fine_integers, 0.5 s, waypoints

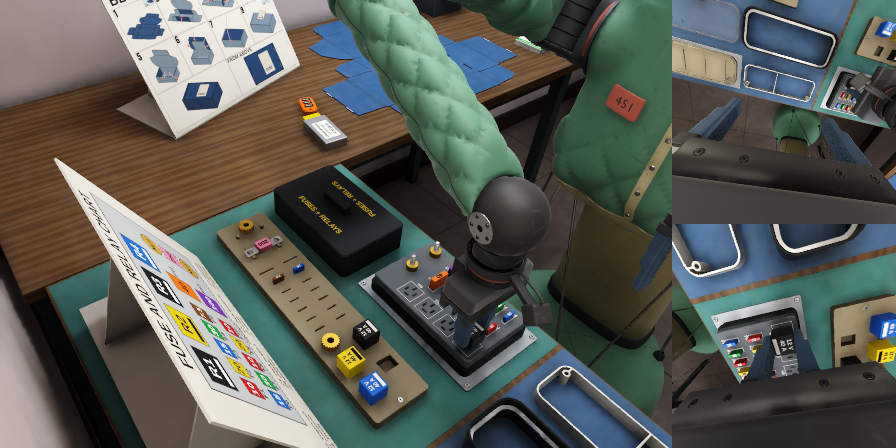R 650 80 67, 0 0 -100, 100 -2 0, 27. L 615 283 279, 0 0 -100, 0 -100 0, 110. Camera 1098 324 686, -47 -57 -68, -79 61 3
65010,7995,6735,22453,21957,-68,2658,61501,28284,27872,-31413,-18,29,11000

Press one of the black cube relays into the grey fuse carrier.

64959,7902,4367,22488,21950,-31,1768,61446,28248,27916,-31407,-22,16,11000
